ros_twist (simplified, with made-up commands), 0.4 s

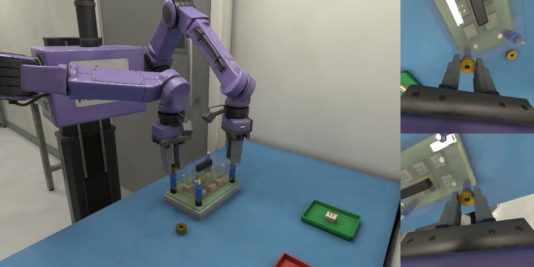R 502 17 116, 0 0 -100, -4 -100 0, 27. L 568 185 116, 0 -1 -100, -90 44 0, 27. Base. Camera 1048 -372 457, -70 62 -35, 66 75 1

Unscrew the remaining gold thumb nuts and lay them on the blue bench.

right_twist: {linear: {x: -0.001, y: -0.031, z: 0.061}, angular: {x: 0.00, y: 0.00, z: -1.03}}
right_gripper: {position: 0.000}
left_twist: {linear: {x: -0.001, y: 0.008, z: 0.051}, angular: {x: 0.02, y: -0.01, z: -0.17}}
left_gripper: {position: 0.000}
cmd_vel: {linear: {x: 0.000, y: 0.000}, angular: {z: 0.000}}
